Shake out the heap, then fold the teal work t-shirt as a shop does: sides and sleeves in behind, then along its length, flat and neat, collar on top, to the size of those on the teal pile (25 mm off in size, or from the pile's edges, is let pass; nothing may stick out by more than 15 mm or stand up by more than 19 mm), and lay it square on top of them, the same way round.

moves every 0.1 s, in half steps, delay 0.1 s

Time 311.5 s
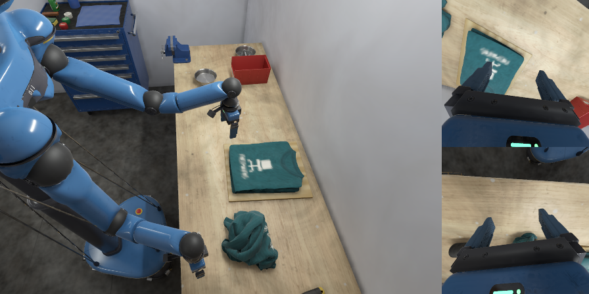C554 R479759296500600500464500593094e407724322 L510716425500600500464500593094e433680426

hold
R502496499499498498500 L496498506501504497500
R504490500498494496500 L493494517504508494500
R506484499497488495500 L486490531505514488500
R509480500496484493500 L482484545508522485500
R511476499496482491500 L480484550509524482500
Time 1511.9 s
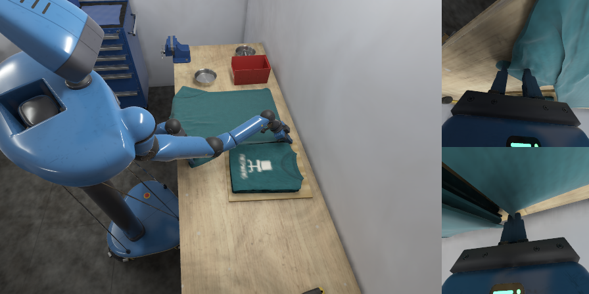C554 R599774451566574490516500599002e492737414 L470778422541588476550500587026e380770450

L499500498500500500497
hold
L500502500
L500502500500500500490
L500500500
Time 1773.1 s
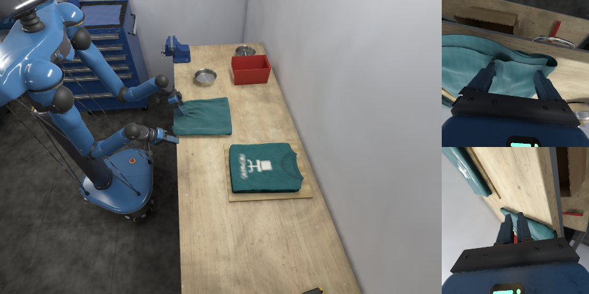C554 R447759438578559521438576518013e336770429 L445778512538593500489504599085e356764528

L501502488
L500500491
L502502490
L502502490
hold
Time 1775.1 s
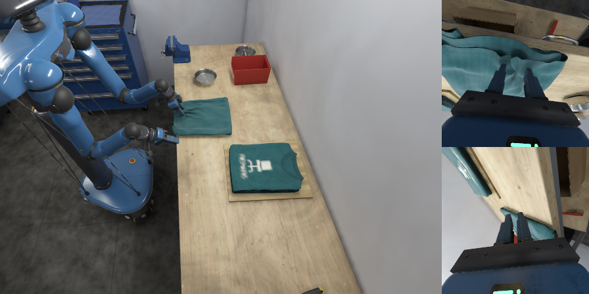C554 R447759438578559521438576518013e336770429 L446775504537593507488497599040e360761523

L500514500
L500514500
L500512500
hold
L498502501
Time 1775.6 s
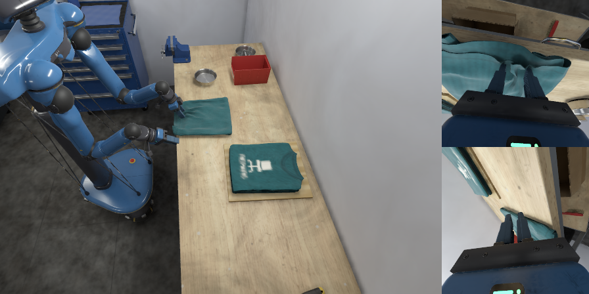C554 R447759438578559521438576518013e336770429 L446778504537593507488497599040e359762523

hold
L500502500
L500502500500500500508
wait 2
R500500500
hold
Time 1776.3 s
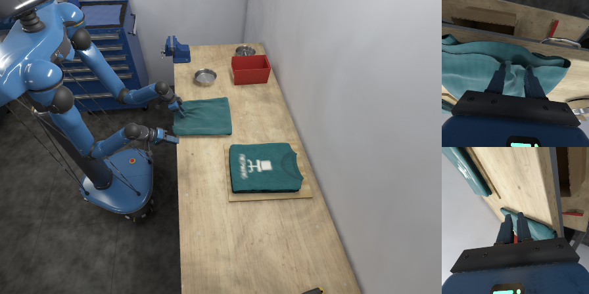C554 R447759438578559521438576518013e336770429 L446779504537593507489497599047e358762523

hold
L500502500500500500508
L501502497
L501502493500500500508
L500502491
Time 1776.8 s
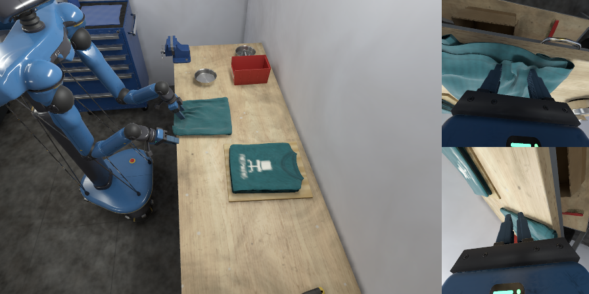C554 R447759438578559521438576518013e336770429 L446779504537593507489497599055e358762523

L501502493498500501508
L502502490
L502502490500500500508
L500502491
L500502491500500500508
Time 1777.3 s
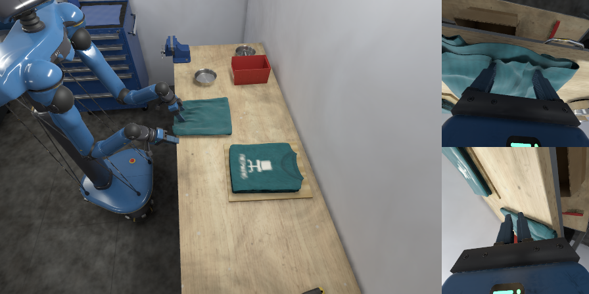C554 R447759438578559521438576518013e336770429 L447779501537593507489497599079e359762522

L502502490
L500502491500500500508
L500502491
L502504490
L501504488
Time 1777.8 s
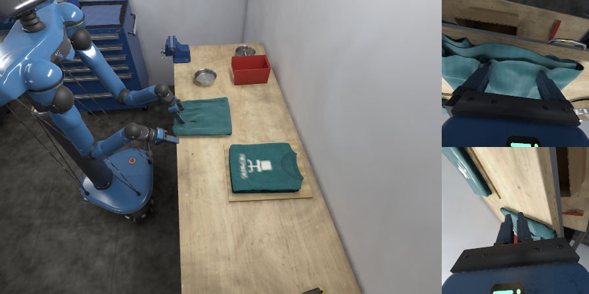C554 R447759438578559521438576518013e336770429 L447779499537592507488497599094e359762521

L499502489
L501502493
hold
hold
hold
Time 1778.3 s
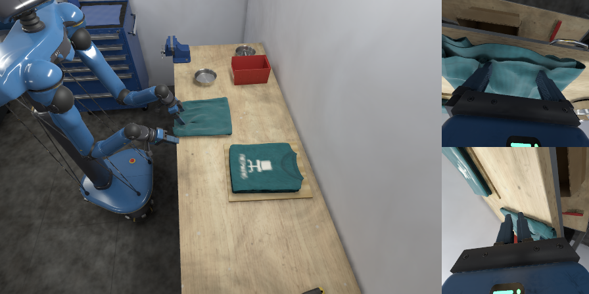C554 R447759438578559521438576518013e336770429 L447779498537593507488497599094e360761520

hold
L499490498
L499478498
L502472499
L501470497498500501490
L499470489496500500477
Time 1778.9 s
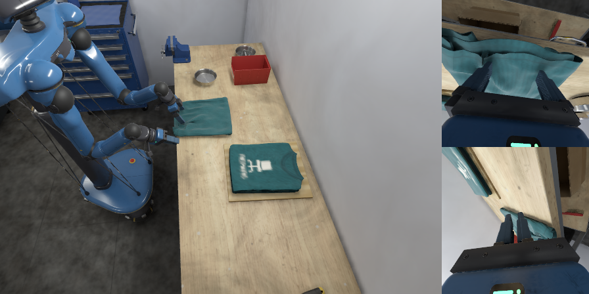C554 R447759438578559521437576518013e336770429 L447774497537593507489497599094e361760520

L499472480494500496460
L499476476493500495460
L501478475493500495460
L502484477494500496460
L502494481497500499460
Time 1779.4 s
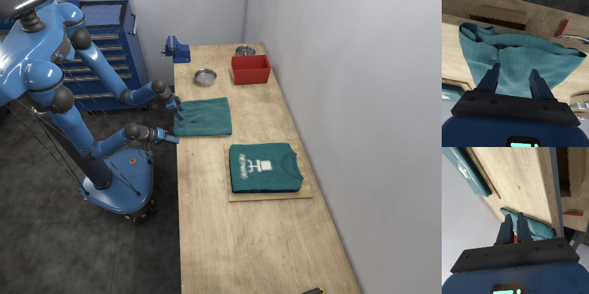C554 R447759438578559521438576518013e336770429 L447767492540592502489503599056e363759518

L501500484500502500461
L501500484
L500498491500500500500
hold
L500500500
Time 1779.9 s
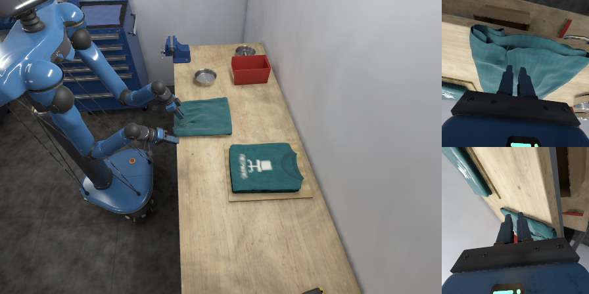C554 R447759438578559521437576518013e336770429 L448767488540591501489504599015e364758516

hold
L499502498500500500512
L501510488
L502518477497500499524
L502520472
L503520474
L502526481
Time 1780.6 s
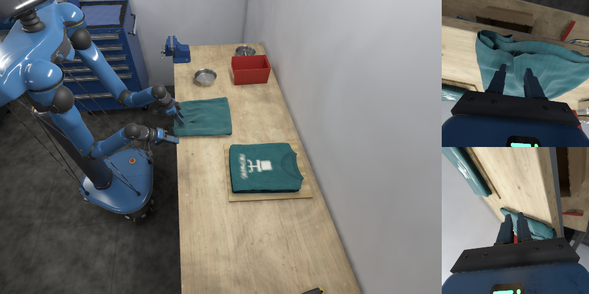C554 R447759438578559521437576518013e336770429 L448771483541591500489505599039e363758515

L500530491
L499526498
L500516500
L500514500
L500512500
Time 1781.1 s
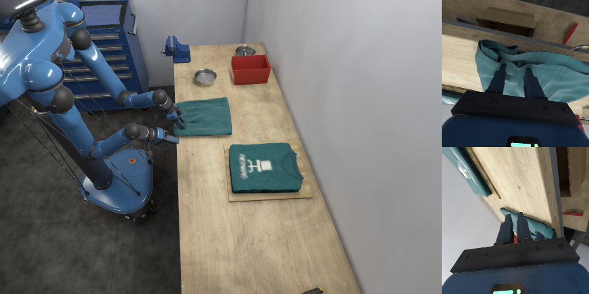C554 R447759438578559521437576518013e336770429 L448777481541591500489505599039e362759515

L500508500
hold
L501502502500498500500
hold
L500502500500500500500
L500502500500500500507
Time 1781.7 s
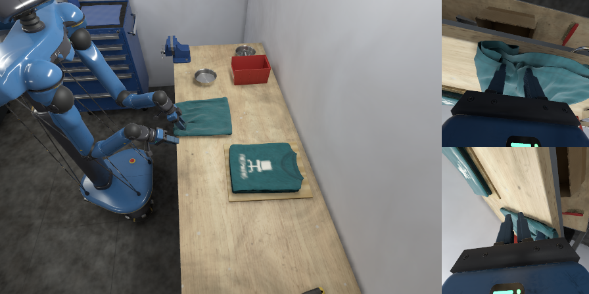C554 R447759438578559521438576518013e336770429 L448778481541591500488505599039e361760515

hold
hold
hold
L500502500500500500507
L501502497
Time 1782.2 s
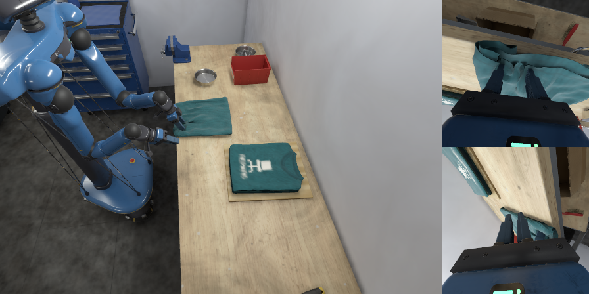C554 R447759438578559521438576518013e336770429 L448778481541591500488506599052e361760515

L501502493500500500508
L500502491
L501502493500500500507
L500502491
L500502491501500502507
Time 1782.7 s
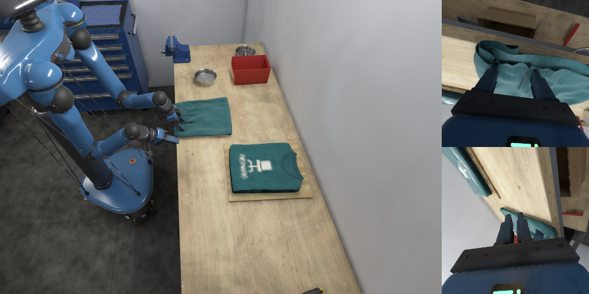C554 R447759438578559521438576518013e336770429 L448778480541591500488506599067e361759515

L502502490
L502502490500500500507
L500500491
L500500491
L502502490
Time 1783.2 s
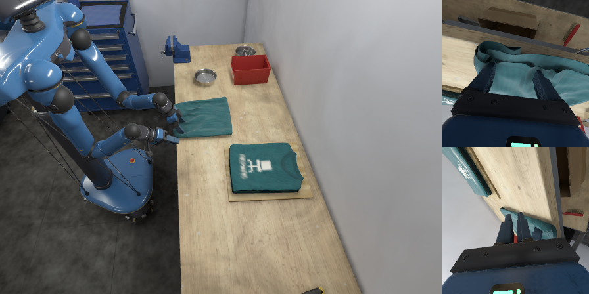C554 R447759438578559521438576518013e336770429 L449778478541591500488506599081e362759514

L503502492
L500500496
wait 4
L499502498500500500507
hold
hold
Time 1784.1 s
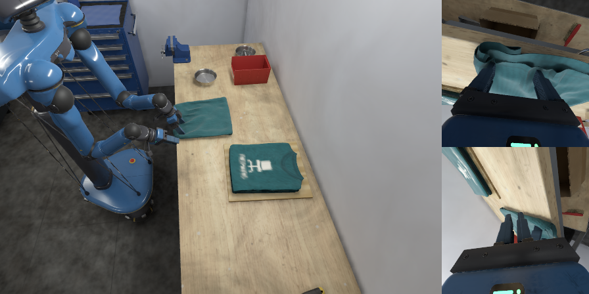C554 R447759438578559521438576518013e336770429 L449778476541591500488506599081e362758513

hold
hold
hold
L502500499500500500506
L501500497
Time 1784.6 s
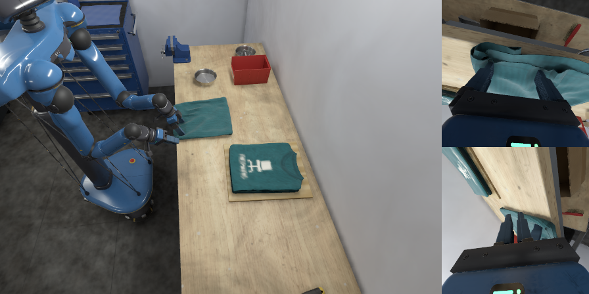C554 R447759438578559521438576518013e336770429 L449778476541591500488506599093e362758513

L502502495
L501502493
L501500493
hold
L501502497
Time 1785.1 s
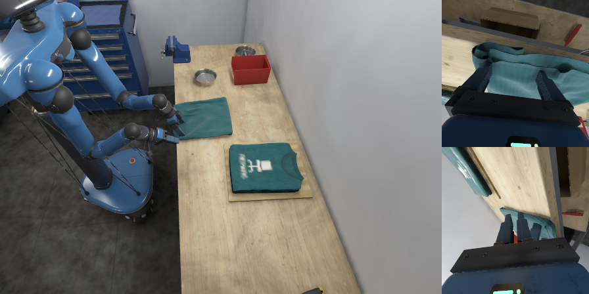C554 R447759438578559521438576518013e336770429 L449778475541591500488506599094e363758512

hold
hold
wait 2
L499488498
L500474500500502500496
L500460500
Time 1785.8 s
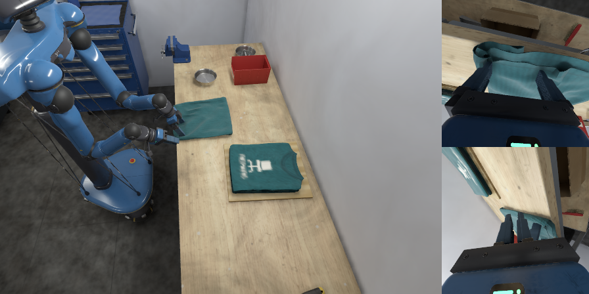C554 R447759438578559521437576518013e336770429 L449776475541591500489506599094e363758512

L499452503502502499478
L495452512503504496500
L486458522504508494460
L477460536505510493500
L473464544505508493467
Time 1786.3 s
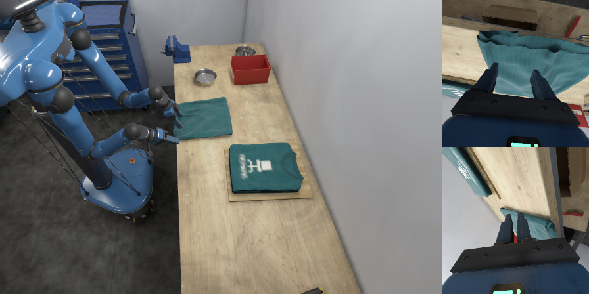C554 R447759438578559521437576518013e336770429 L447764478544590499494504600062e365757511

L474468546505508493500
L474474546505506496480
L473480544504502498500
L475484544502496499491
L480490536
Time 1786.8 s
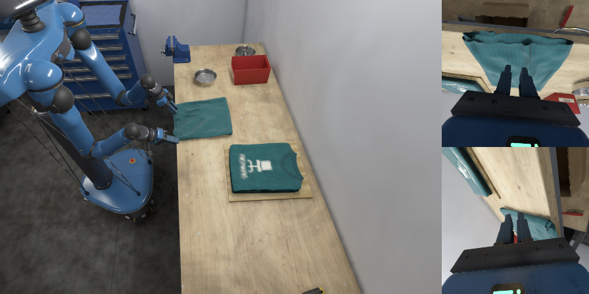C554 R447759438578559521437576518013e336770429 L439757491548588501499500600015e360760516

L486496527500496500500
L494500514
L500500504
hold
hold
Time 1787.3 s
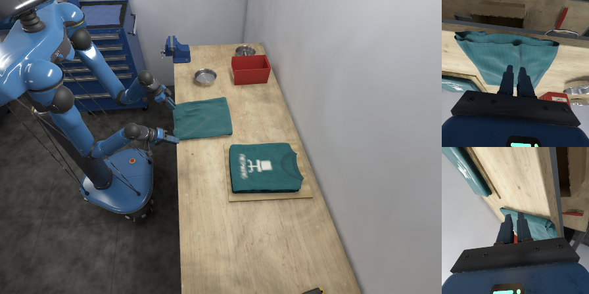C554 R447759438578559521437576518013e336770429 L437756496549587502496500600014e358762519

hold
hold
R503500505498498501500 L502500504504506500500
R506500513497498504500 L506498508509514500497
R511500519495498507500 L511498513512522501500
R513500522494496510503 L514500515515526499500
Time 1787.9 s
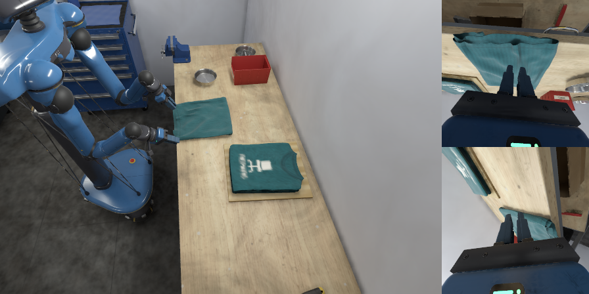C554 R448759439577560521437575517013e337770428 L437756496548587502501497600014e358762519

R512500525494496510500 L515502517517528498500
R512500525491496509497 L515502517518530500500
R511500523491496509500 L515504517516530501500
R513500522494498510493 L515504517516530501500
R514502524494498510500 L515504517517530498500
